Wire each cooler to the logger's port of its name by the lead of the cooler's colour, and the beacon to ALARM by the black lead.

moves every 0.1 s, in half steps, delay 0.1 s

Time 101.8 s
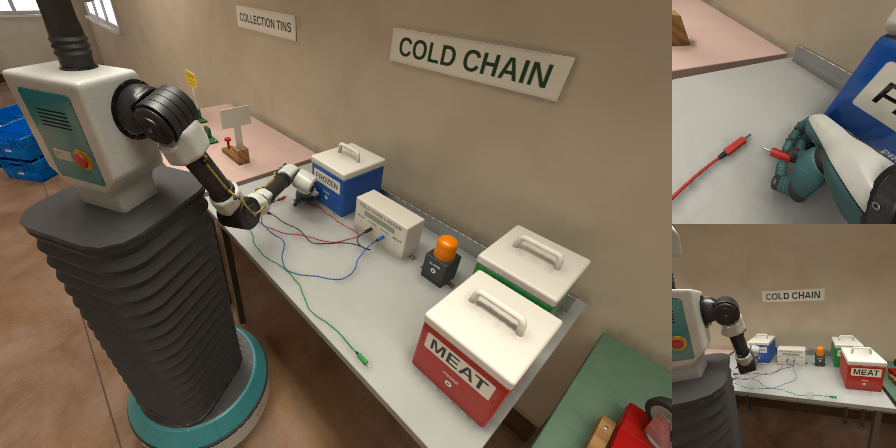C537 R470695547465593515539500592006t517529606i518557608m506543574r490540566l479539559e436641450

Ri501495500
R499496498t500502500i500498499
R499492498t501507498i501495497m500500498r500501498l500501498
R497486500t501512496i502492494m500500497r500500497l501500497
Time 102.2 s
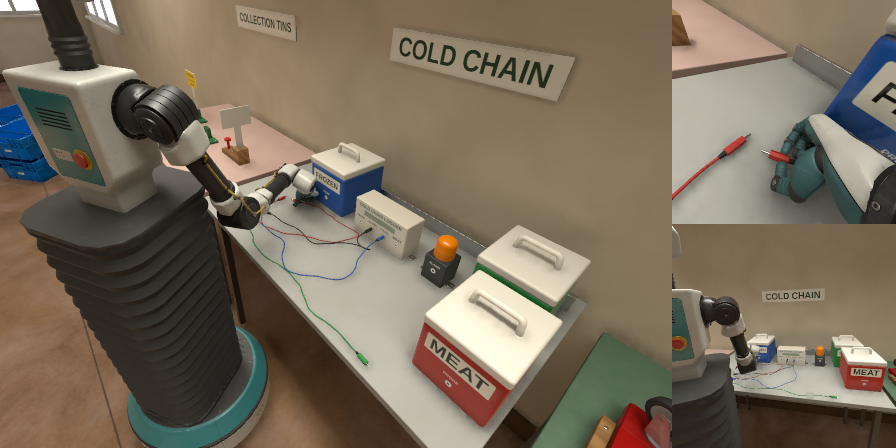C537 R470695547465593514539500592004t518529606i519553608m506543574r490540566l478539559e436641450

R497478500t500508496i501494495l501501497
R497470500t500502498i499496497m500500497r500500497l501501497
R500468500i496495497m500500497r500500497
R499470498m500500497l500500498
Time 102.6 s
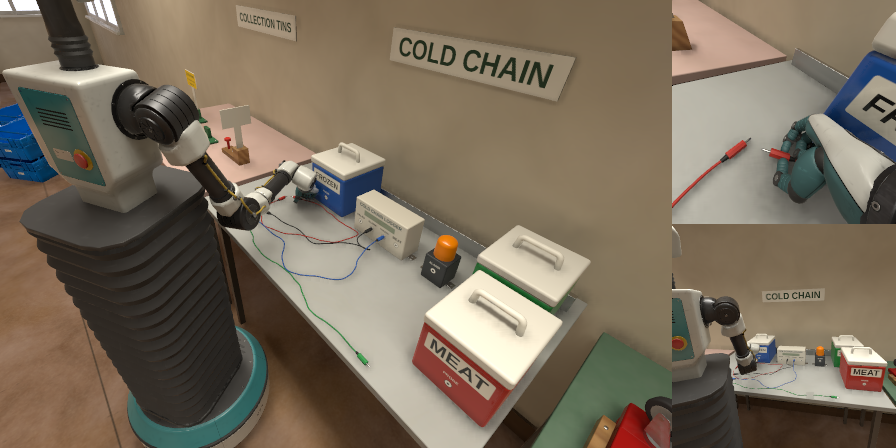C537 R470691547465593515539500592001t518533606i520555608m506543570r490540562l479540556e436641449

R497478500m500500497r500500497l500500498
R497486500
Ri501495497m500500497r500501497l500501498
hold
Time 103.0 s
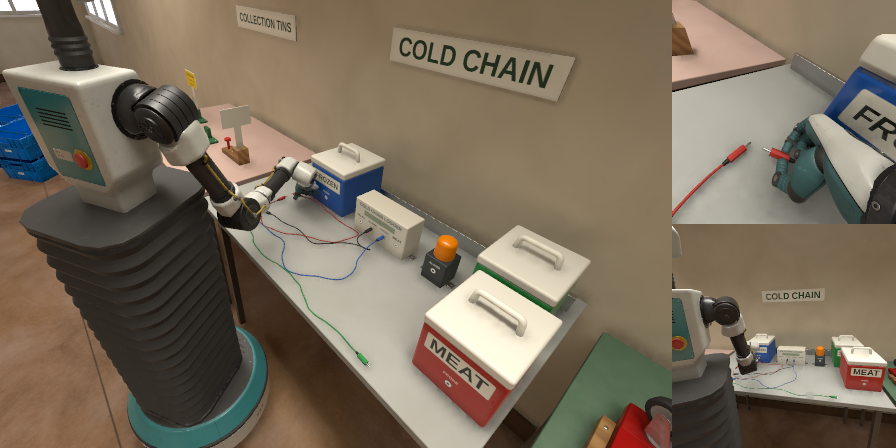C537 R470688547465593515539500592002t518532606i519555608m506543567r490540559l479540553e437641448

Rm500500497l500501498
Rm500501498r500501499
R500492497499502498500t500502498i501494496
R505470483494508499500t500504497i502492495m500501499r499501499
R513446465487518503500t500505497r499501499
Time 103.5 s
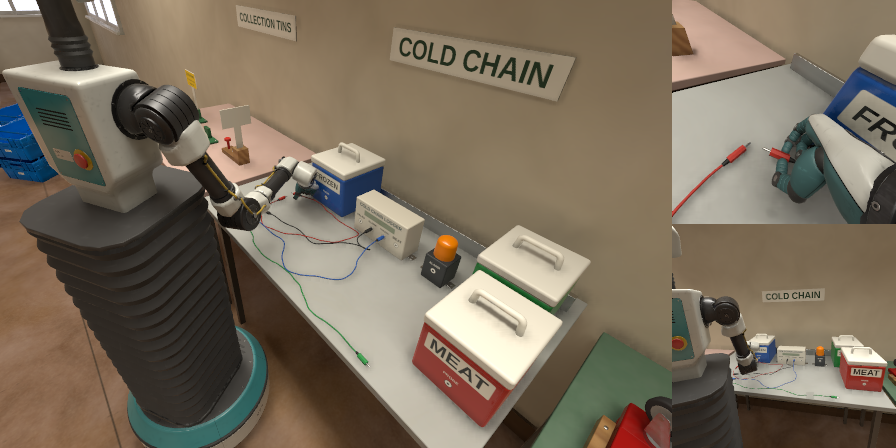C537 R471687546466593514540501592002t518532606i519555608m506544563r490542557l478541551e437641448

R529446437481532505500t500508497i502489495
R543458415474542505500t500509495i501487493r500501499
R554470404472548504500t501511494i502485491
R560472405476550501500t501513492i503484489
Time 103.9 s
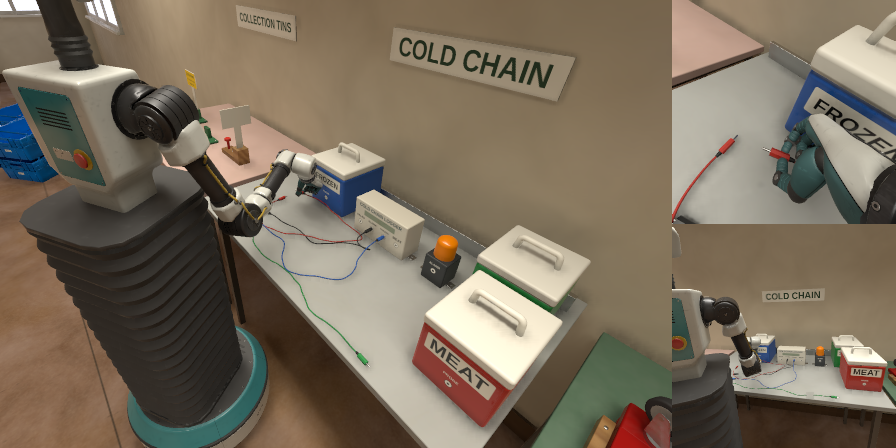C537 R476678534465593510558513581001t518533607i519555608m506545563r490542556l478541551e440642440

R562474403476552499500t502515491i504482488
R563474405478552497500t502516490i504481487
R562476408481552495500
R564476407483554491500i504481486
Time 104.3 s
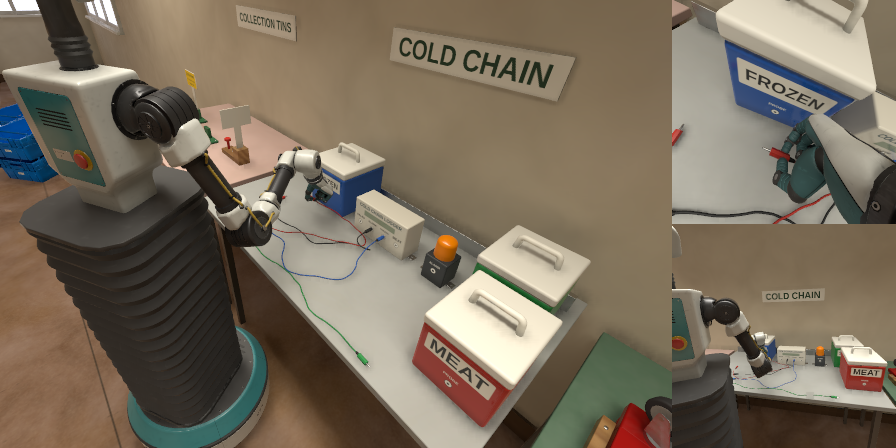C537 R489673514468595507583524551001t518534606i519554608m506545563r490543556l478541551e449640427

R564476409486554488500
R565478411487554487500
R566482415492554486500
R564486419495554484500t501514491i504482488
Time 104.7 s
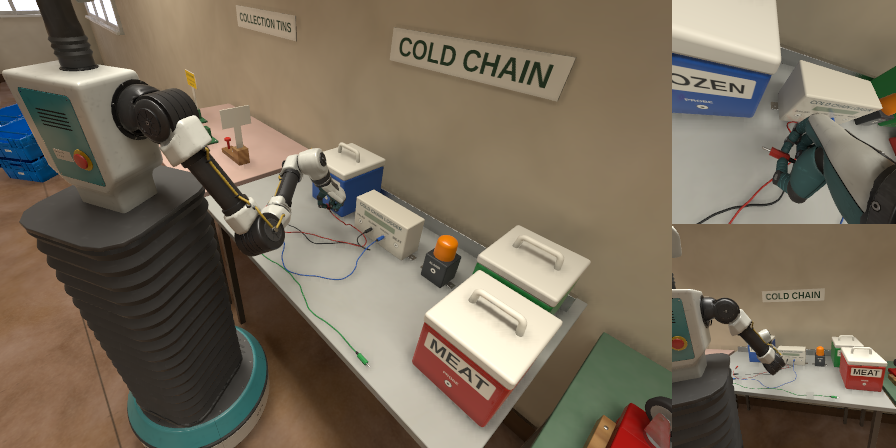C537 R503669494478597507597521512001t518534606i519554608m506545563r490543556l478541551e459632413

R564492422496556482500t501510494i503486491m500501499l500501499
R563498425501554482500t500507495i502489493r500501499
R565506424505554481500t500506496i502490494
R562516423508552481500
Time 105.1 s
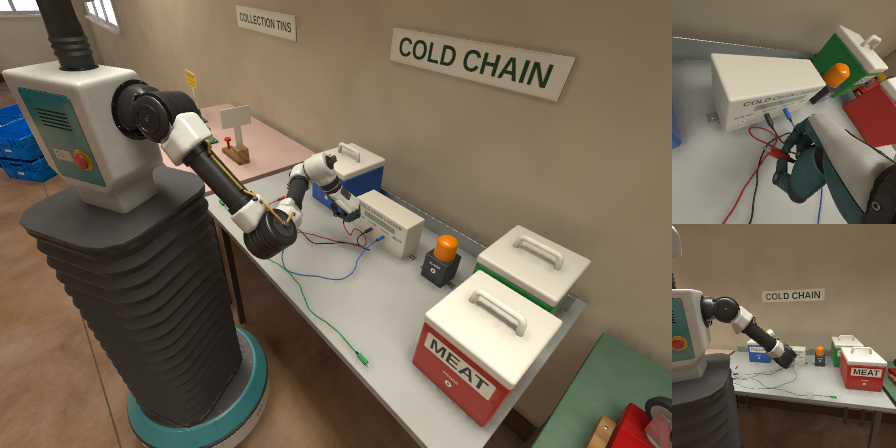C537 R518668477494599511596509472001t518534607i519555608m506545562r490543555l478542550e468622402

R562528421511552481500m500500501
R558536419512550480500r500500501l500499501
R551540422514544482500
R541540430513538485500
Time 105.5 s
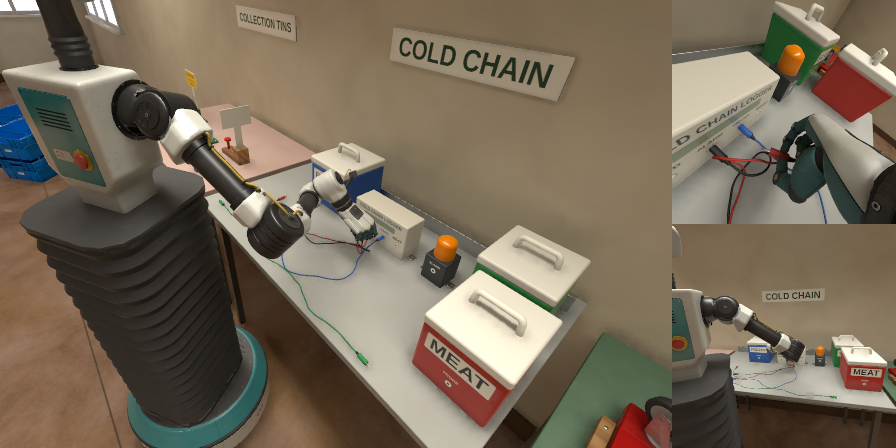C537 R532673460513598518580500439002t518534607i520555609m506545562r490544555l478542550e472613394

R535536450511528489500
R529532472508520494500
R523522494
R517512509500504497500
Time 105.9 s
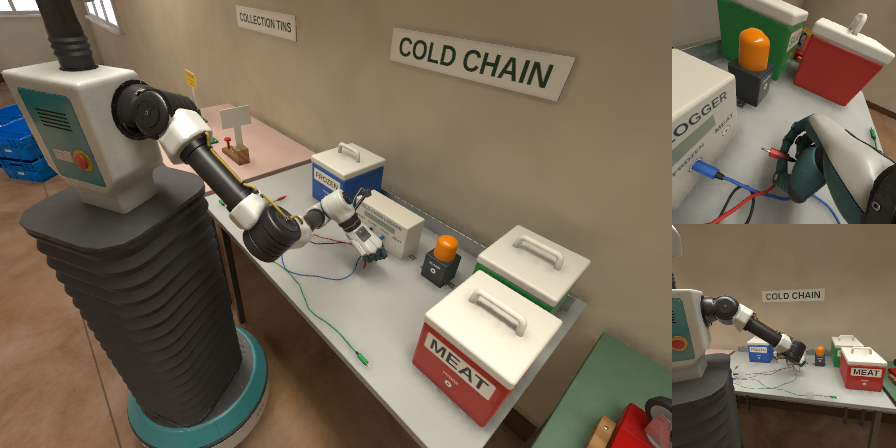C537 R541682449525594521564500424002t518534607i520555609m506546563r490543556l478542551e470614392

R510504513
hold
R500498503
hold
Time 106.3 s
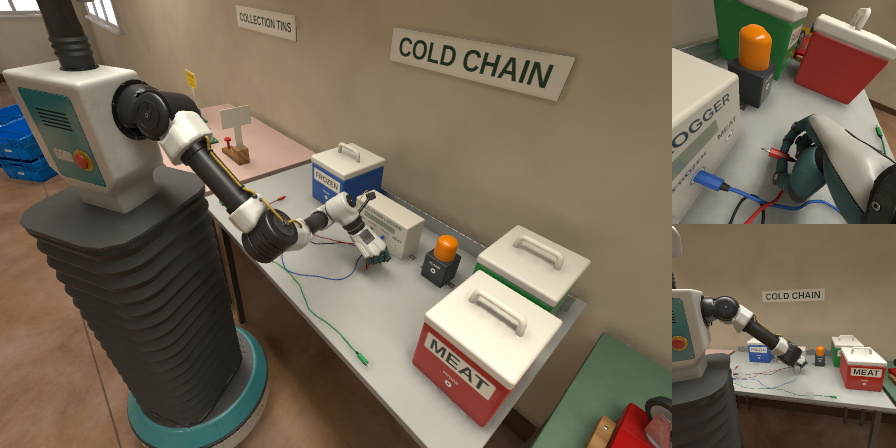C537 R543684450527594521563499422002t518534607i520555609m506546563r490543556l478542551e468619396

hold
hold
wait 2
R498496504
hold
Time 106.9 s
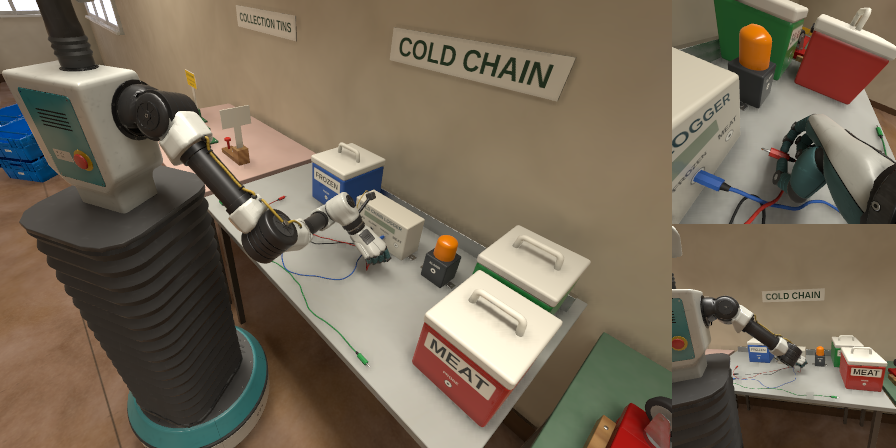C537 R543684450527594521563499422002t518534607i520555609m506546563r490543556l478542551e468619396

hold
hold
hold
R507498509498502501500
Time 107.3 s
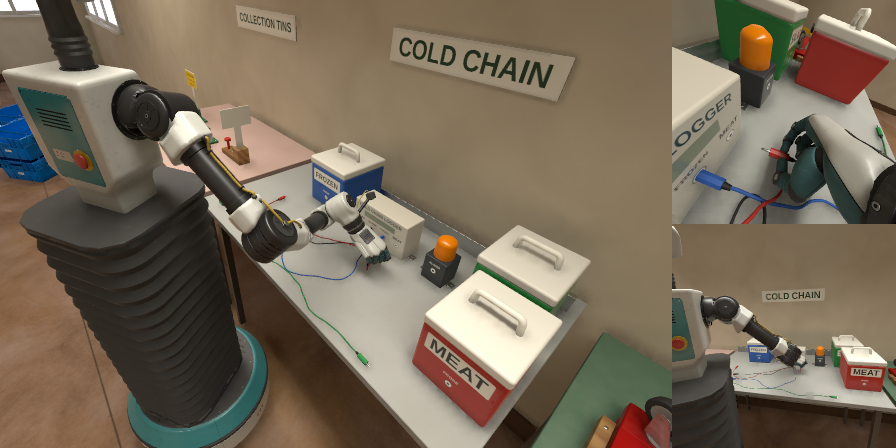C537 R543684450527594521563499422002t518534607i520555609m506546563r490543556l478542551e468619396

R516498518
R519498521500504503500
R518498519500504503500
R516498518498504501500
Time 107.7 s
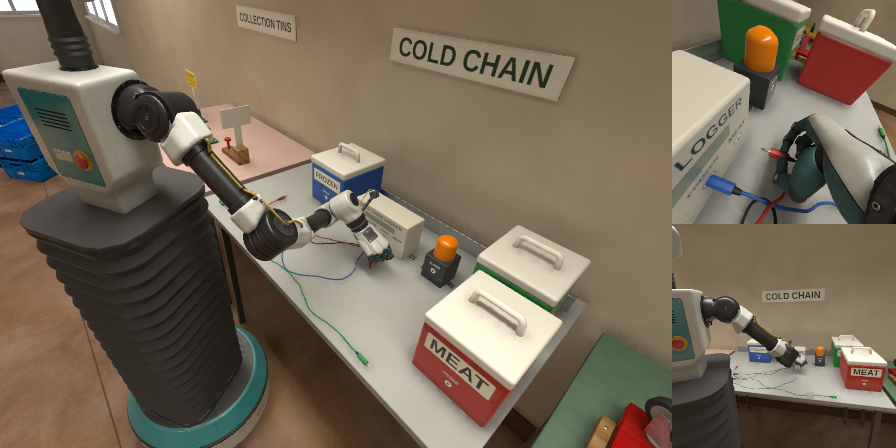C537 R546684453526594520562500421002t518534607i520555609m506546563r490543556l478542551e468622402

R512496516498502501500
R510496513498502501500
R509496511498502501500
R507498509
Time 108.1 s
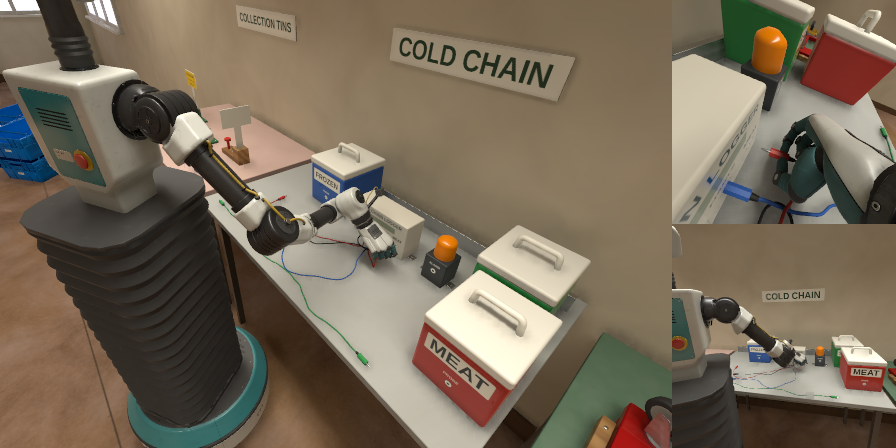C537 R550684456525595519560500420002t518534607i520555609m506546563r490543556l478542551e468624408

R507498509500502500500
R505498506
R502496506
hold
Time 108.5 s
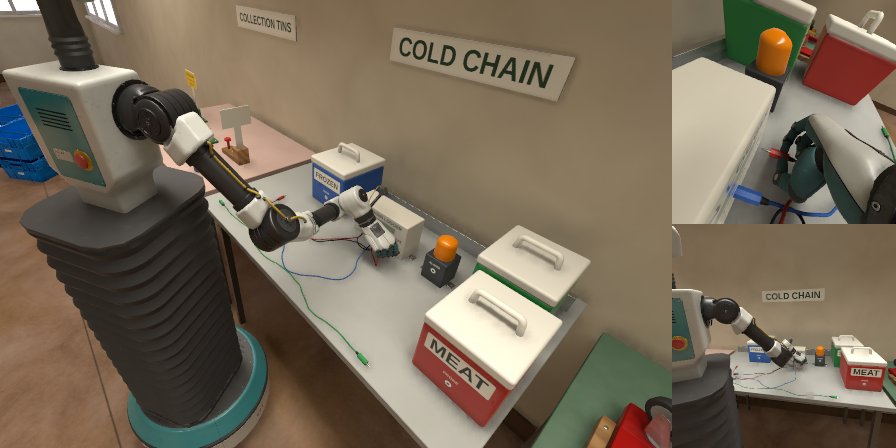C537 R552685458524595518559500419002t518534607i520555609m506546563r490543556l478542551e468626412

hold
hold
hold
hold
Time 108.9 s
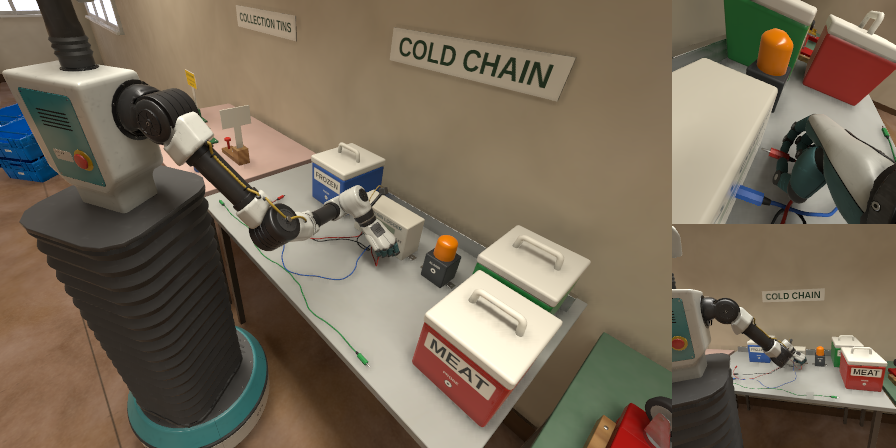C537 R552685458524595518559500419002t518534607i520555609m506546563r490543556l478542551e468626413

R499496498
hold
hold
hold
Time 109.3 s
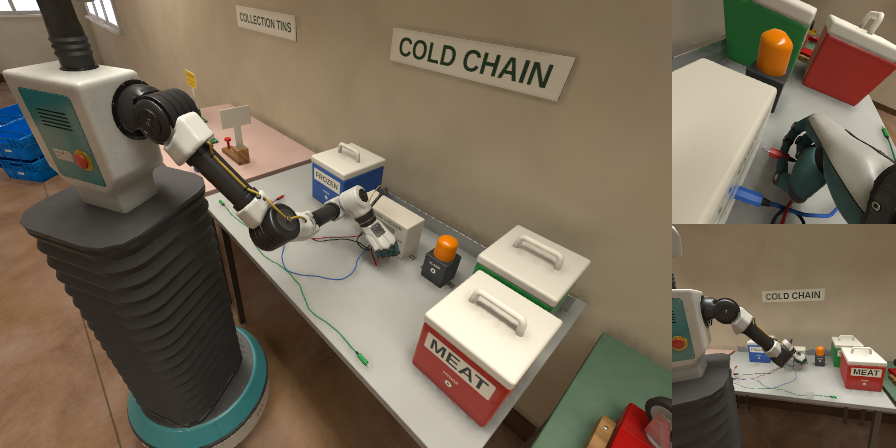C537 R552685458525595518559500419002t518534607i520555609m506546563r490543556l478542551e468625412

hold
hold
hold
hold
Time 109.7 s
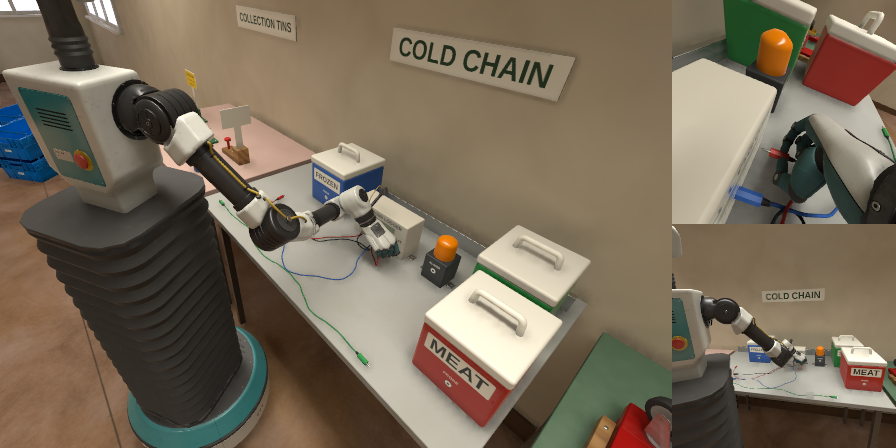C537 R552685458525595518559500419002t518534607i520555609m506546563r490543556l478542551e468625412

R500496503498502501500
R504496505
R506496508498502501500
R506496508
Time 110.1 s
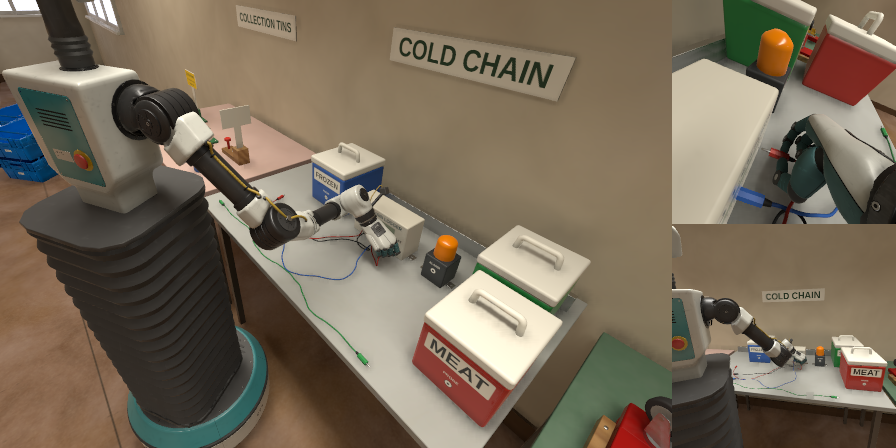C537 R552684458524595518559500419002t518534607i520555609m506546563r490543556l478542551e468626414

R505496506
R504496505
R502496506t502506496
R503496508
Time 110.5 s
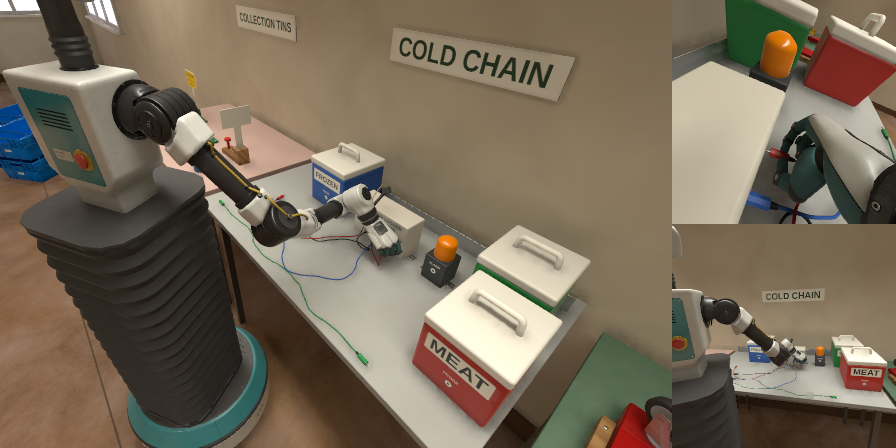C537 R554684459524596517558500419001t518534607i520555609m506546563r490543556l478542551e468626417

Rt502508495i501488492
Rt502510494i501486491
Rt502512493i502484490
Rt503514491i504483488
